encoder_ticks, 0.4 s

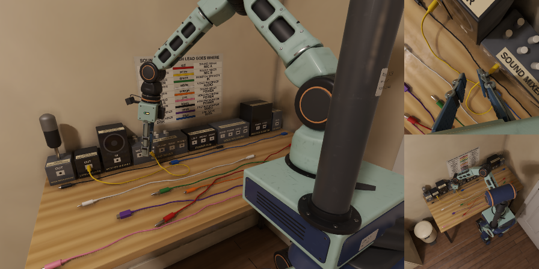R joints -3 43 33 97 -26 39 -15, 521 278 95, 9 16 -98, 87 -49 0, 30. Torso joints 315. Base. Camera -237 444 437, 82 -43 -36, -47 -88 -2
2017,2533,2425,3151,1756,2491,1882,30,315,0,0,2048

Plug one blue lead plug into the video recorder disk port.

2151,2548,2499,3175,1736,2521,1630,30,315,0,0,2048
